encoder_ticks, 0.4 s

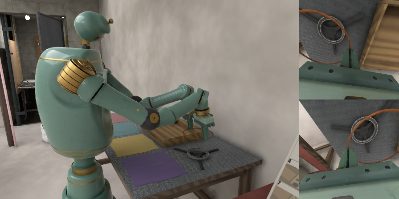R joints 56 -3 -30 60 58 -118 57, 602 -84 132, 18 3 -98, -18 98 -1, 4. L joints 47 -14 -15 67 39 -128 75, 574 66 132, 18 4 -98, -19 98 0, 4. Torso joints 381. Base. Camera 218 -1000 540, 12 97 -22, 99 -12 -1
2682,2016,1707,2730,2708,703,2700,4,2585,1884,1881,2815,2497,591,2902,4,381,0,0,2048

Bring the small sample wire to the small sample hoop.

2682,2015,1707,2730,2709,702,2701,0,2585,1884,1882,2816,2497,592,2903,0,381,-12,47,2063
